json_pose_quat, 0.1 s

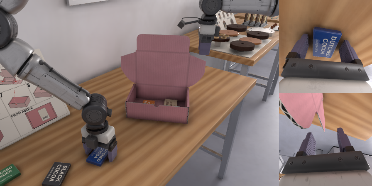R 122 -205 1056, -2 1 -100, 88 -47 -2, 56. L -71 271 814, 0 0 -100, -65 -76 0, 80. Base. Camera -633 305 1351, 83 -25 -49, -30 -95 -1
{"right": {"position": [0.122, -0.205, 1.056], "rotation": [0.010, -0.858, -0.513, 0.006], "gripper": 0.056}, "left": {"position": [-0.071, 0.271, 0.814], "rotation": [0.001, 0.939, -0.345, 0.001], "gripper": 0.080}, "base": [0.000, 0.000, 0.000]}

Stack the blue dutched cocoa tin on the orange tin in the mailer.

{"left": {"position": [-0.072, 0.272, 0.814], "rotation": [0.000, 0.939, -0.345, 0.000], "gripper": 0.040}}
